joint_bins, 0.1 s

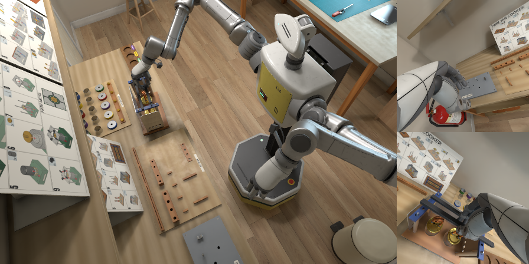R joints 111 92 -120 123 66 -47 70, 613 -398 1085, -2 2 -100, 99 -10 -2, 7, tips 17 39 134, 26 62 136, 7 62 135, -11 47 60. L joints 46 115 -8 144 99 -82 75, 426 361 1255, 0 0 -100, -96 -26 0, 35, tips 14 -25 134, 26 -77 136, 7 -77 135, -11 -43 71. Torso joints 725. Base. Camera 659 554 2061, -15 -50 -85, -90 42 -8

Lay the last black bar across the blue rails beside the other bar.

127 128 128 128 126 129 129 0 128 128 128 128 128 128 128 128 128 128 128 128 128 128 128 128 128 128 128 86 128 128 128 128 128 128 128 128 128 128 128 128 128 128 128 128
